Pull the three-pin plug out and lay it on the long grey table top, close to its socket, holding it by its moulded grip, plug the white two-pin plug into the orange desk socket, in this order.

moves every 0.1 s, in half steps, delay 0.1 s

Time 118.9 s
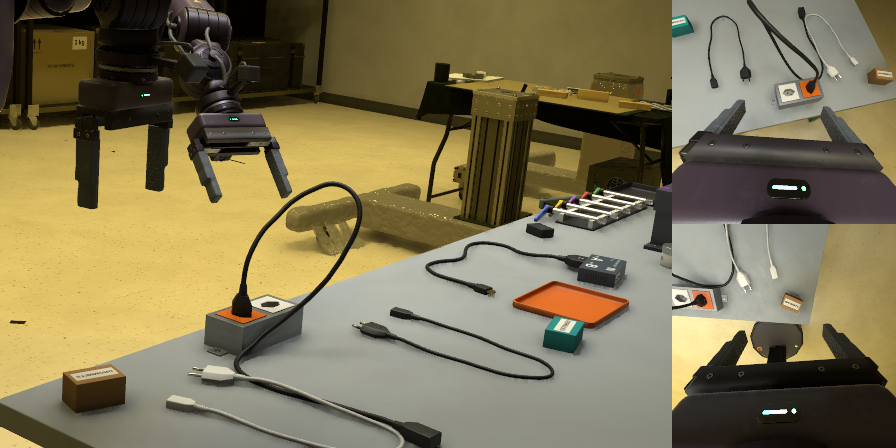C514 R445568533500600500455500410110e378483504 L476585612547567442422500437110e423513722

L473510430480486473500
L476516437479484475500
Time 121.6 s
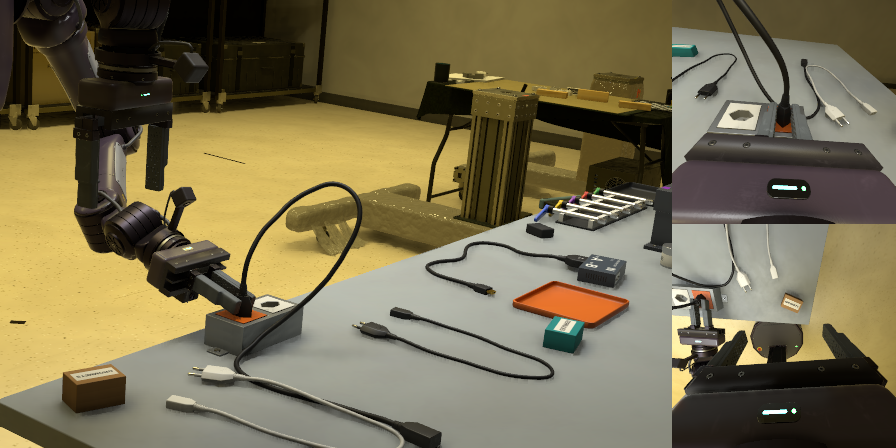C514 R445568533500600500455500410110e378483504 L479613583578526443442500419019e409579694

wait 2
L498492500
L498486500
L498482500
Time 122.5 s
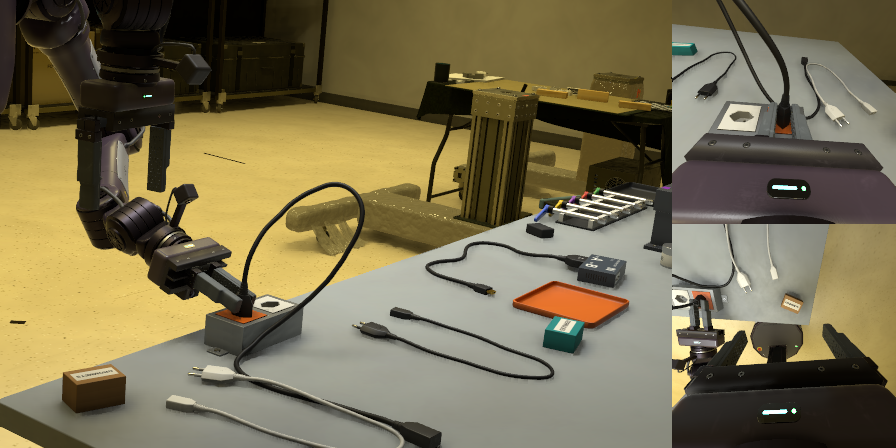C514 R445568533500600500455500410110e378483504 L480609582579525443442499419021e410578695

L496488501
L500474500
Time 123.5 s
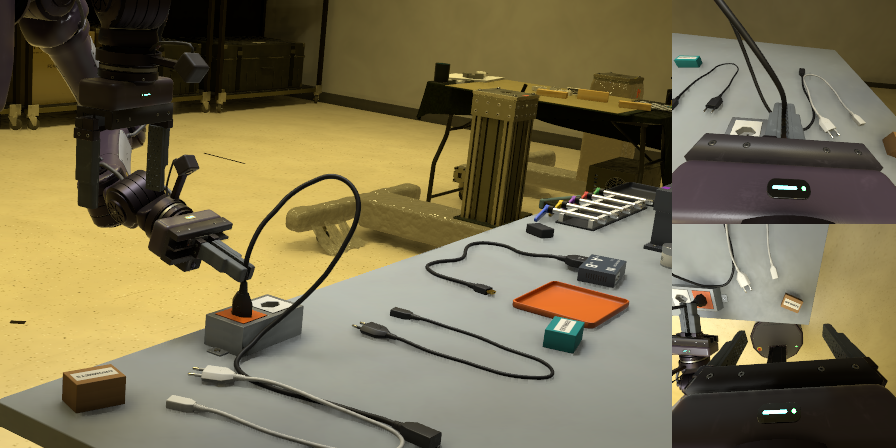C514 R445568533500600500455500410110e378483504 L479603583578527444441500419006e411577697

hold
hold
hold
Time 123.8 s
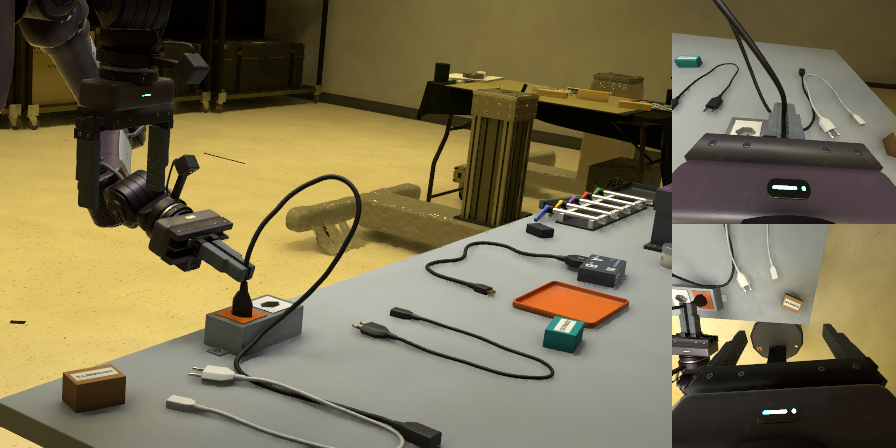C514 R445568533500600500455500410110e378483504 L479603583578527444442500419006e411577697

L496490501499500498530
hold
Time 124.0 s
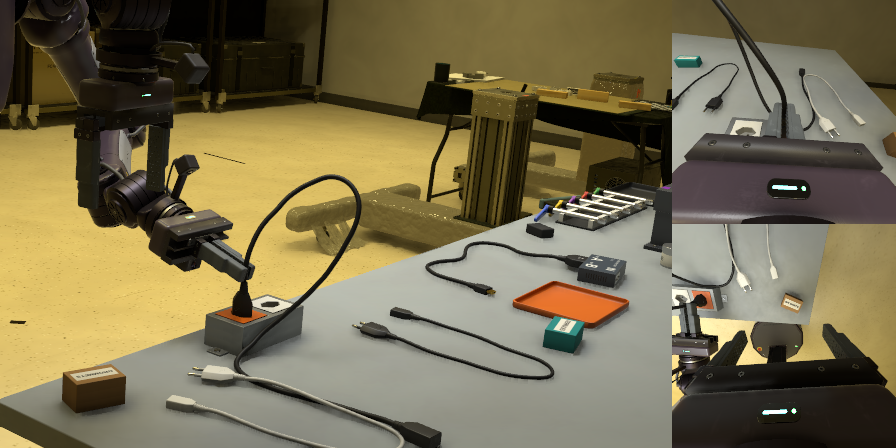C514 R445568533500600500455500410110e378483504 L479602583578527444441500419006e411577697

hold
hold
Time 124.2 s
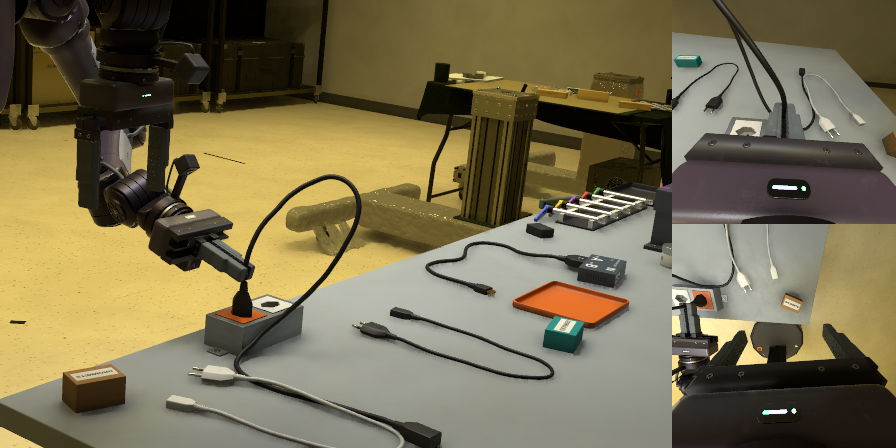C514 R445568533500600500455500410110e378483504 L479601582578526443442499419012e411577697

L494500501500500498500
hold
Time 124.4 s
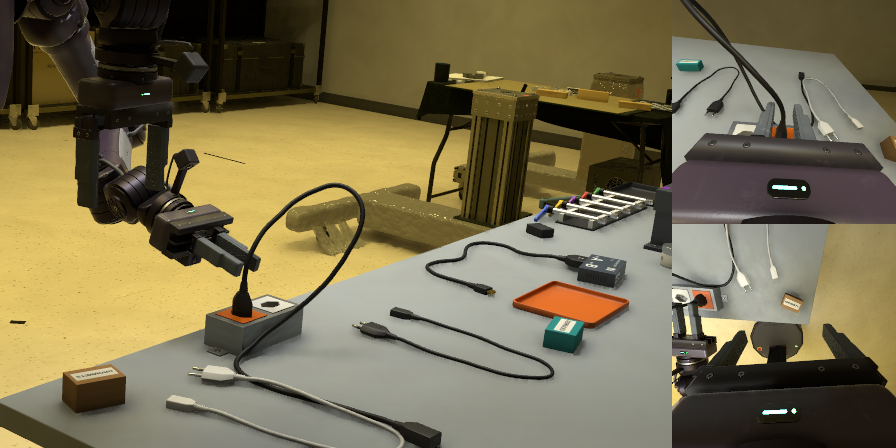C514 R445568533500600500455500410110e378483504 L479600583578525443442500419036e411577697

hold
hold
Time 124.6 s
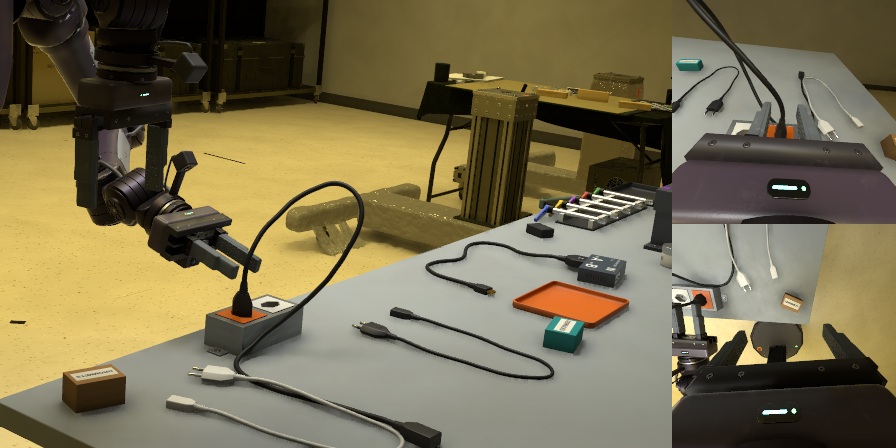C514 R445568533500600500455500410110e378483504 L479601582578525443442500419036e411577697

L500506500499500498500
L502522499494500492500
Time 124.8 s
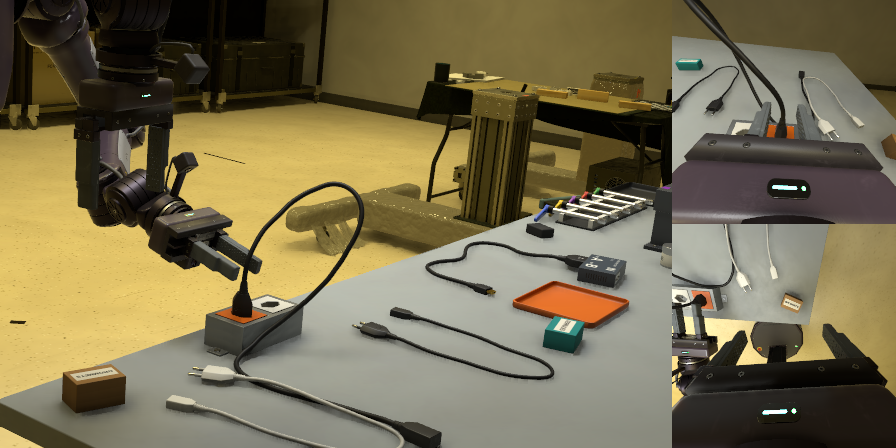C514 R445568533500600500455500410110e379483504 L479602582579525443442500419036e410577696

L505538495491500487497
L506542493491500486500
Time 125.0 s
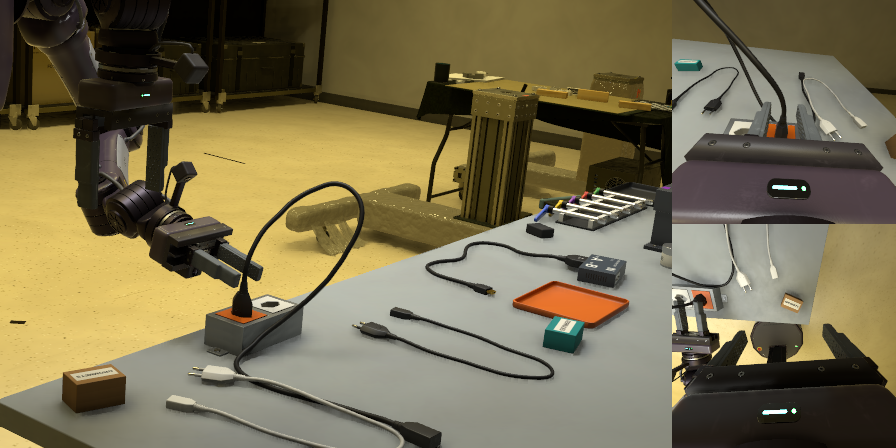C514 R445568533500600500455500410110e378483504 L480606582580519443442499419036e409579694

L504538493493500488500
L502530499496500493496e500510482
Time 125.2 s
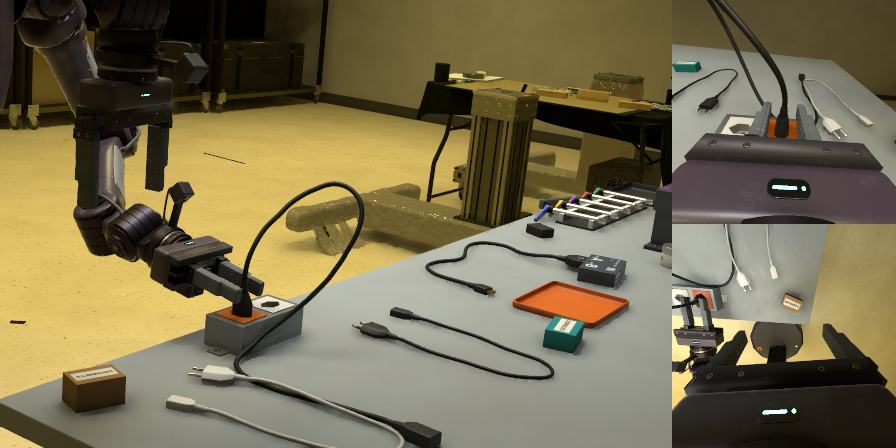C514 R445568533500600500455500410110e378483504 L481610581580513442442500419033e408581692

L498522500e503504488
L498510501e502502492
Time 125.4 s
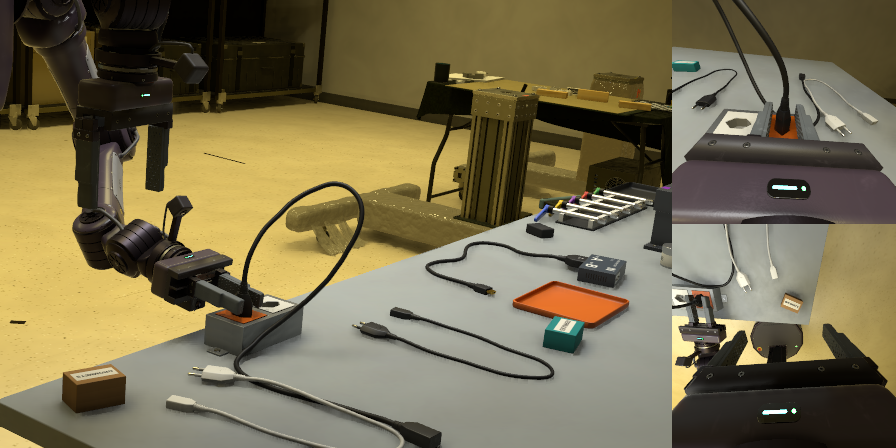C514 R445568533500600500455500410110e378483504 L481613581580512442441500419032e408581691

hold
hold
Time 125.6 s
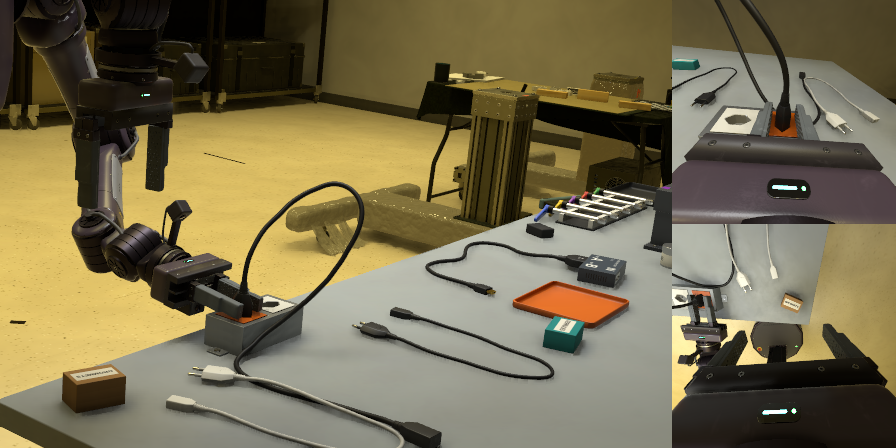C514 R445568533500600500455500410110e378483504 L481614581581512442442500419032e408581690

L498498500500500500468
hold
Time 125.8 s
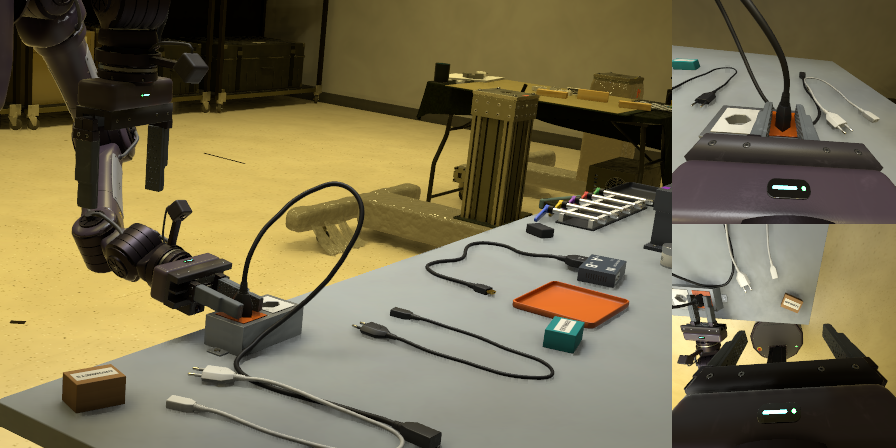C514 R445568533500600500455500410110e378483504 L481614581581512442442500419020e408581690

hold
hold
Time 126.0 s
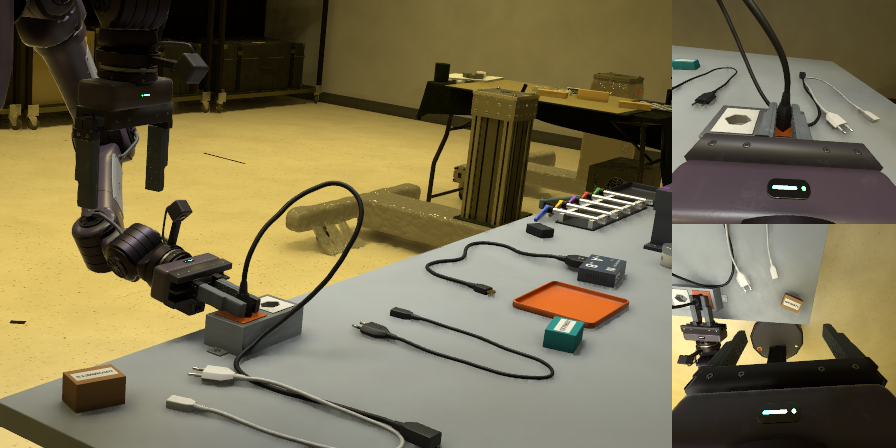C514 R445568533500600500455500410110e378483504 L481614581581512442442500419019e408581690

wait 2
L498496500
L498494500
L498492500
L498490500
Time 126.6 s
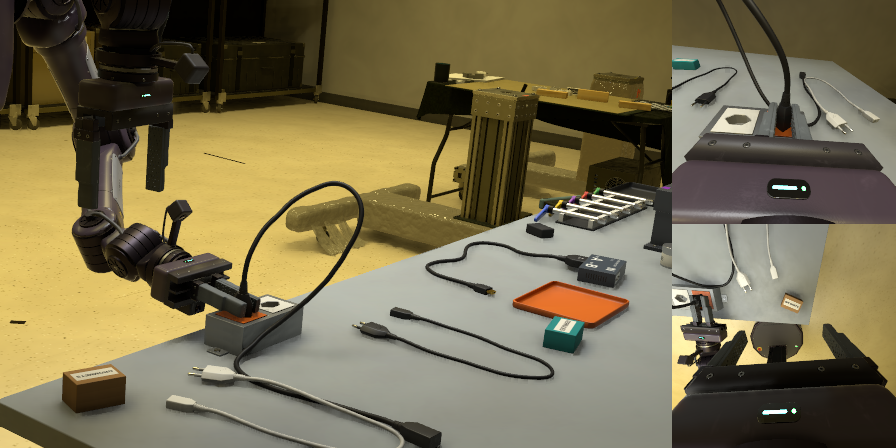C514 R445568533500600500455500410110e378483504 L481614581581512442442500419019e408581691

L498488500
L498486500
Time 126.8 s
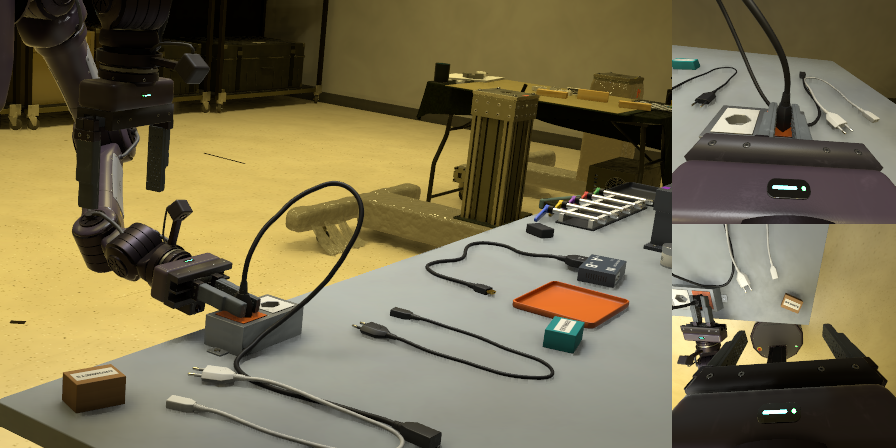C514 R445568533500600500455500410110e378483504 L481614581580512442442500419019e408581691

L498484500
L498482500
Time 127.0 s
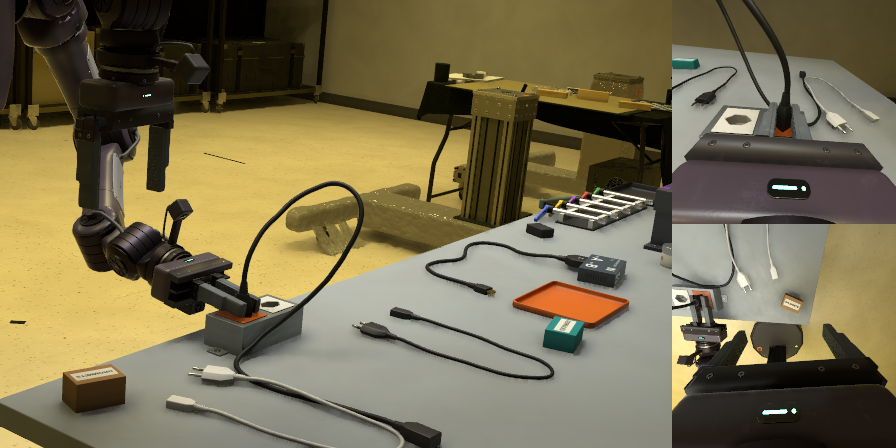C514 R446568533500600500455500410110e378483504 L481614581580513442441500419019e408581691

L498480500
L498482500
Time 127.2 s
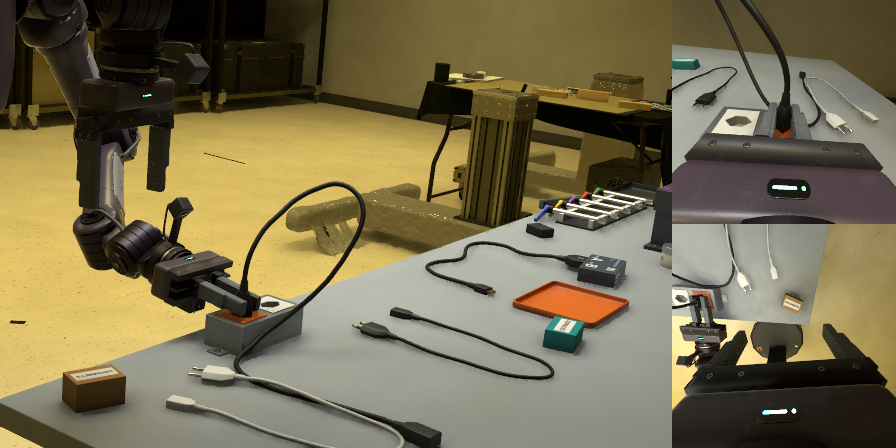C514 R445568533500600500455500410110e378483504 L481612581580512442442500419019e408581691

hold
hold
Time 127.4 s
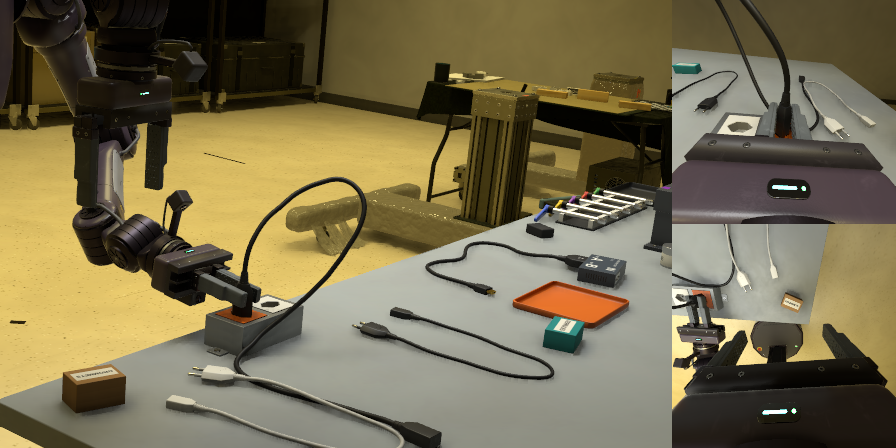C514 R445568533500600500455500410110e378483504 L481610581581511442442500419019e408581691

hold
hold
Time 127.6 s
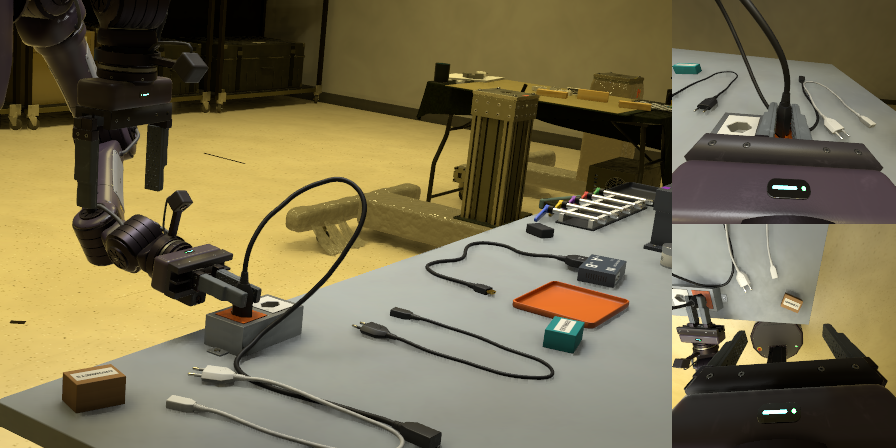C514 R445568533500600500455500410110e379483504 L481610581581511442442500419019e408581691

L498498500
L498488500
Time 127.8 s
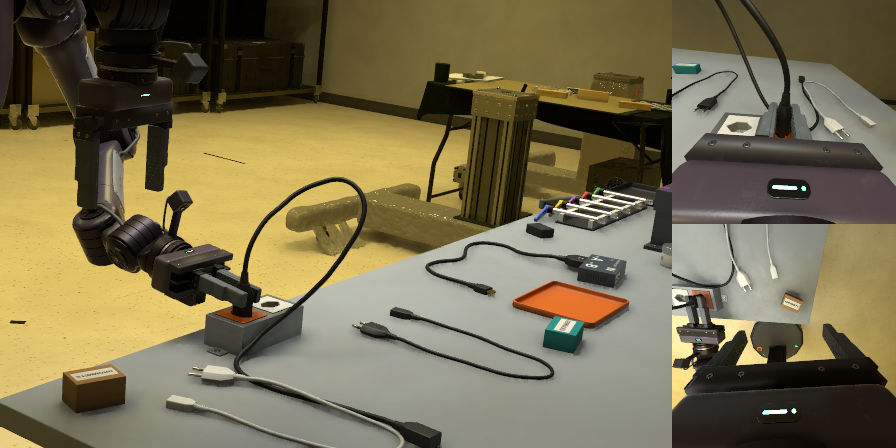C514 R445568533500600500455500410110e379483504 L481610581581512442442500419019e409581691

L498476501
L496472501
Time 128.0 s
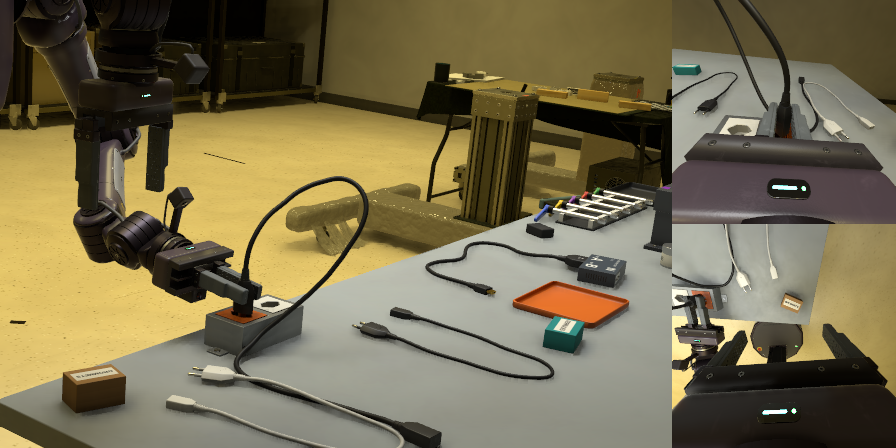C514 R445568533500600500455500410110e379483504 L481607581581512442442500419019e409580692

L496468501
L496466501
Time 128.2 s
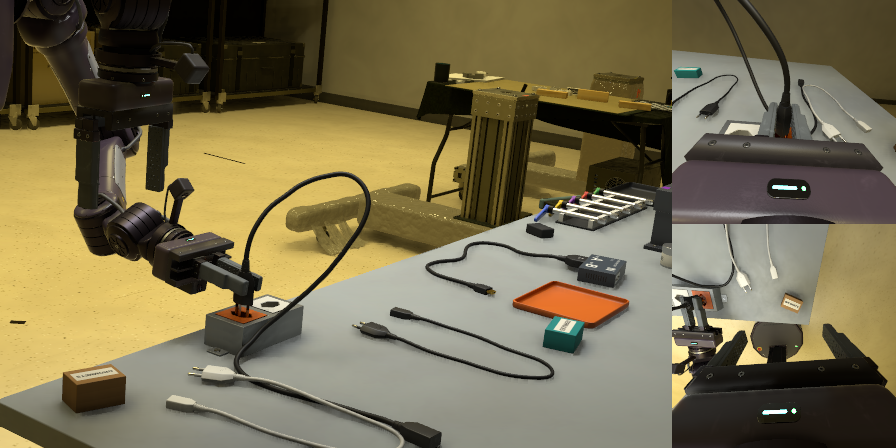C514 R445568533500600500455500410110e378483504 L481604581581512442442500419019e409579693

L498480501
hold
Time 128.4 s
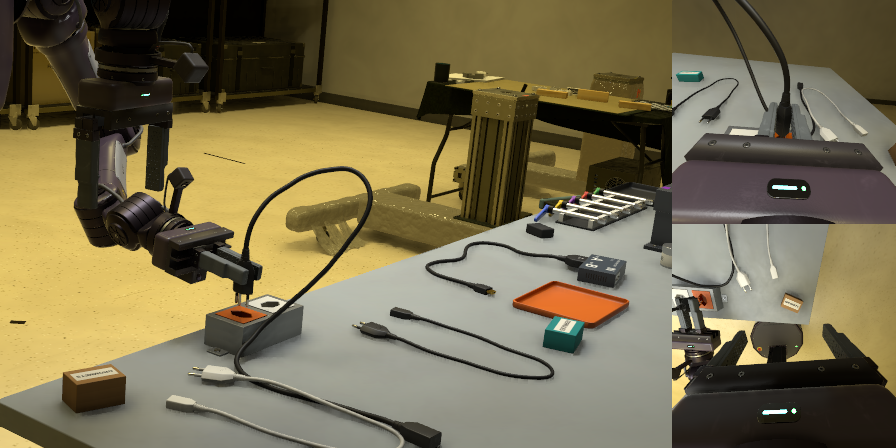C514 R445568533500600500455500410110e378483504 L481602581581512442442500419019e410579694

hold
L519500498505498515500
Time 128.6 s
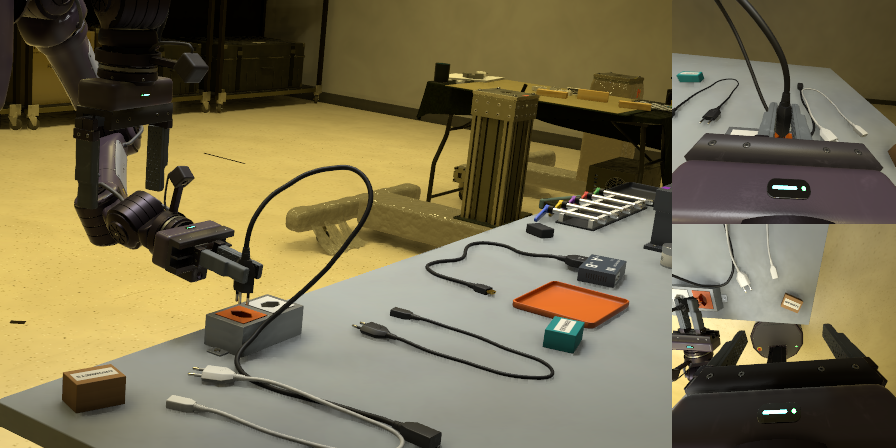C514 R445568533500600500455500410110e378483504 L481602581581512442442500419019e410579694

L537504499510498529500
L543506500513500534500
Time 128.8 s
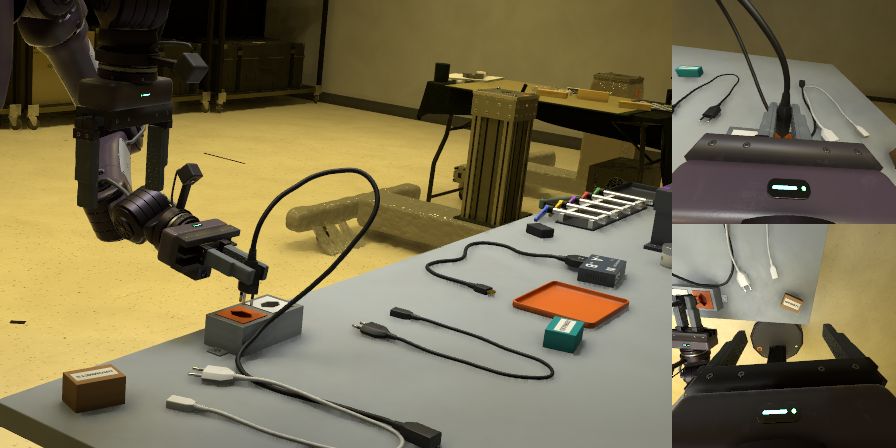C514 R445568533500600500455500410110e378483504 L485602581579523443443496418019e412578694

L541506501512500536500
L541504501512500536500
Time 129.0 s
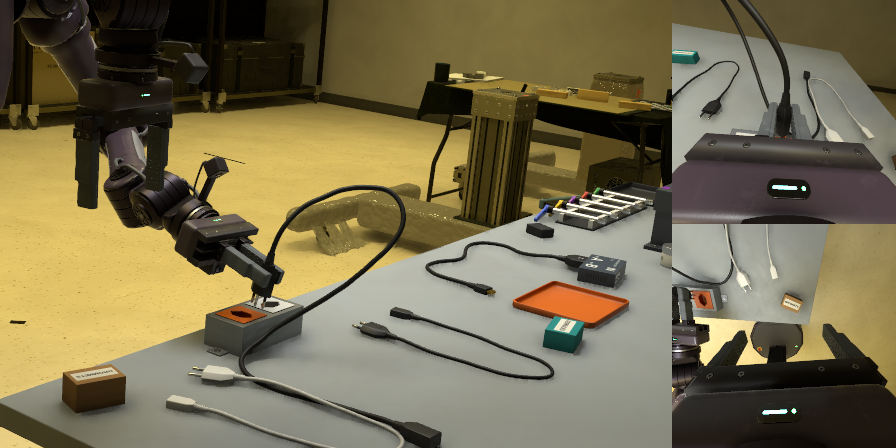C514 R445568533500600500455500410110e378483504 L490603581575536445444492418019e416576694

L541504501513500534500
L538506503514498534500
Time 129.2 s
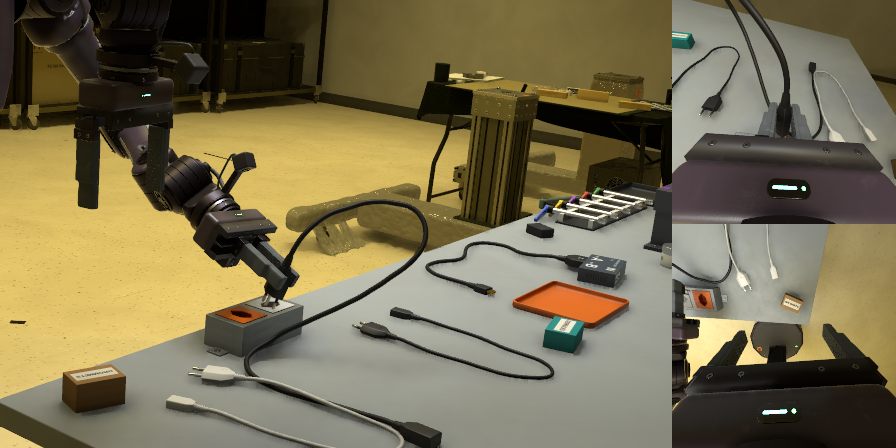C514 R445568533500600500455500410110e378483504 L495604581570548447445489417019e420575693

L533510502514498536500
L529518501512500536500e527516437
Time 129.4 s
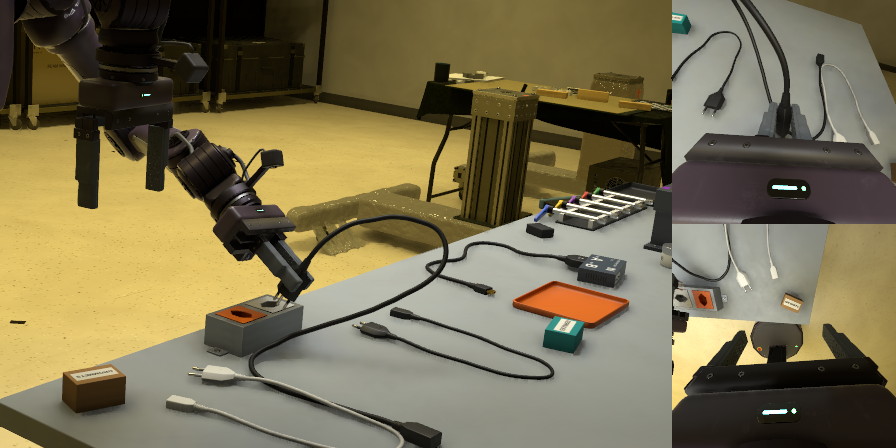C514 R445568533500600500455500410110e378483504 L500605581563560451448486416019e422576688

L522524501512500536500
L518530502514498536500
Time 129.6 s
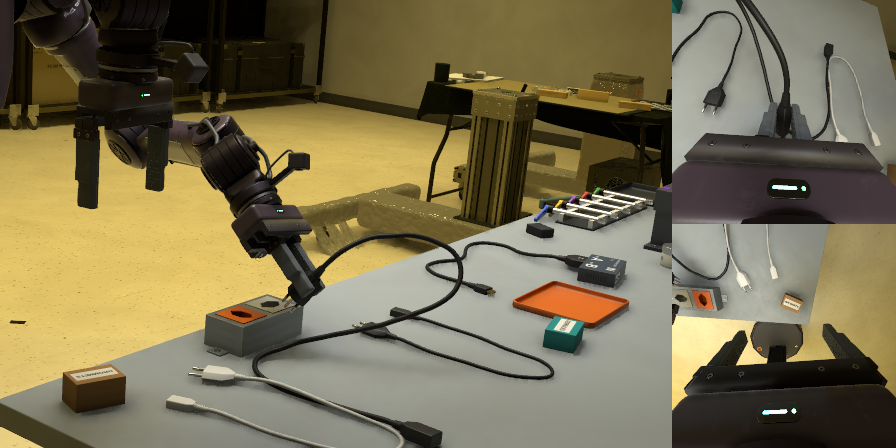C514 R445568533500600500455500410110e378483504 L503608581555570454451482415019e425578681

L512534501514500536500
L510536500512500536500
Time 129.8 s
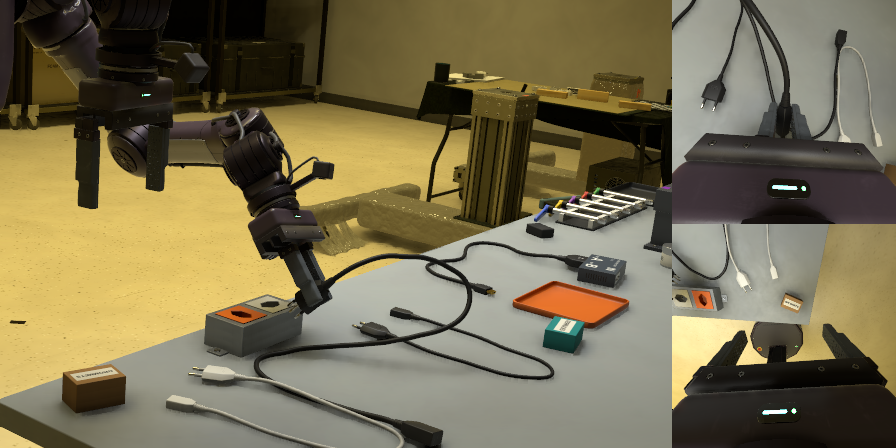C514 R445568533500600500455500410110e378483504 L505612582544579458454480414019e428579671

L508540500513500534500
L504544501513500532500
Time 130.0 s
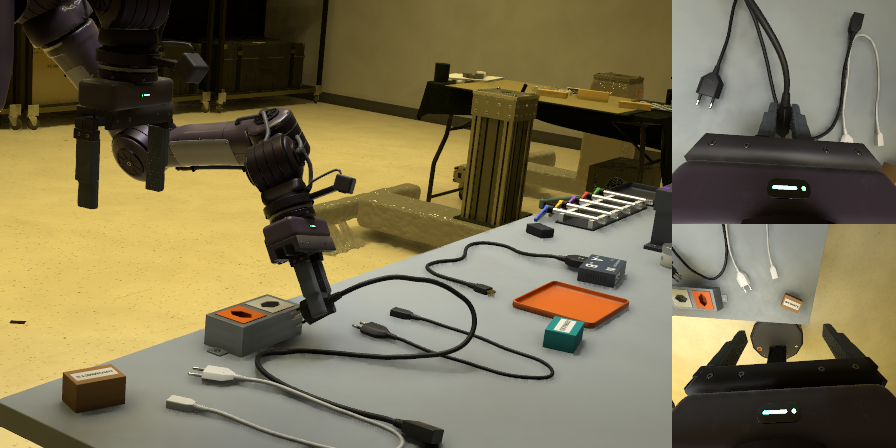C514 R445568533500600500455500410110e378483504 L506617582533586461457478413019e432577663

L498544501510500527500
L496526501505500514500
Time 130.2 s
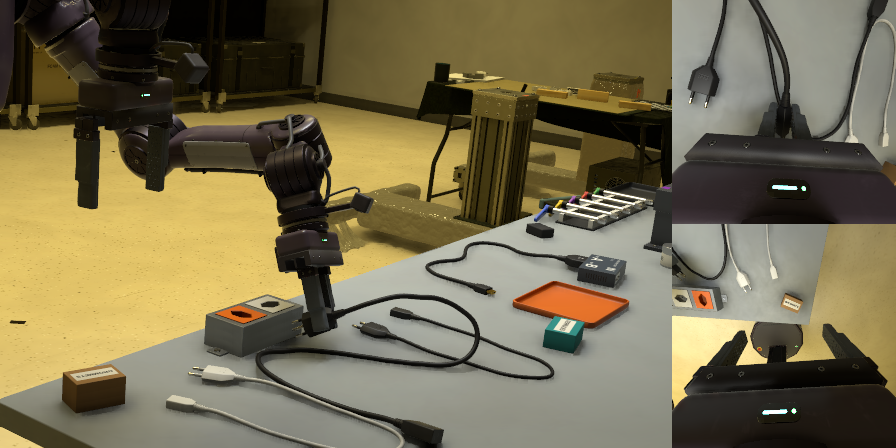C514 R445568533500600500455500410110e378483504 L506622581523591465459476412019e435575658

L498506501
L498498501502500500500
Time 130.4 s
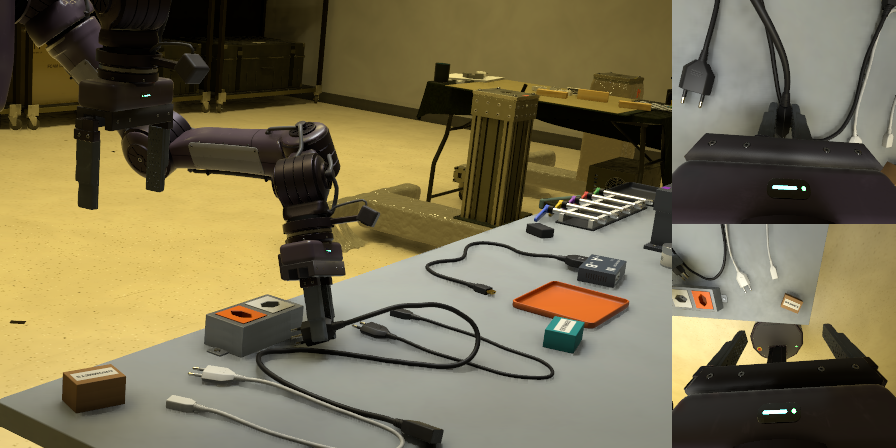C514 R445568533500600500455500410110e378483504 L506623581522591466460476412019e436575657

hold
hold
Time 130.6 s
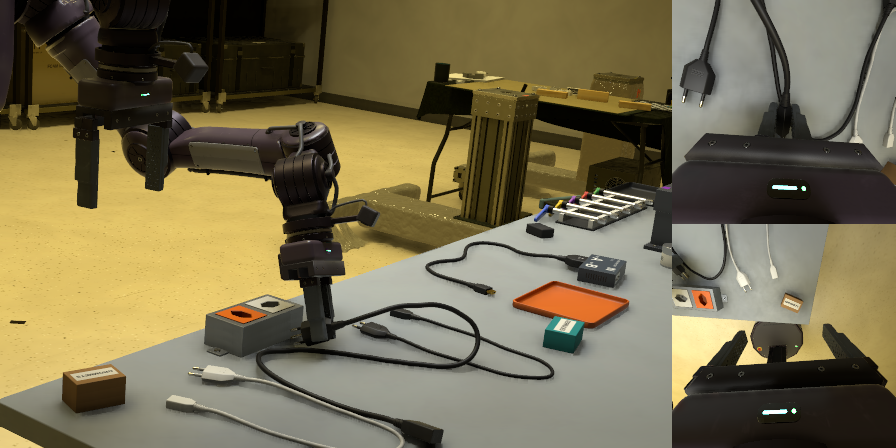C514 R445568533500600500455500410110e378483504 L506623582522592466460477411019e436575657

L506500510
L512502519500500500529
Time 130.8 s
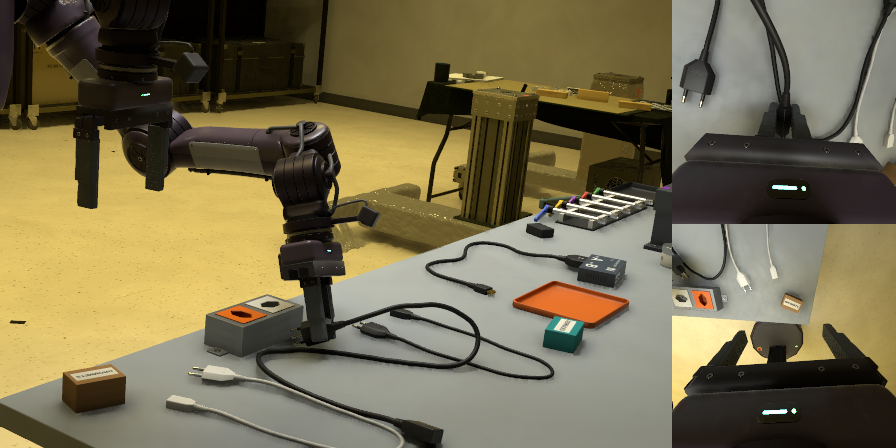C514 R445568533500600500455500410110e378483504 L507623582522592466460477411019e436574657

L508502516
hold
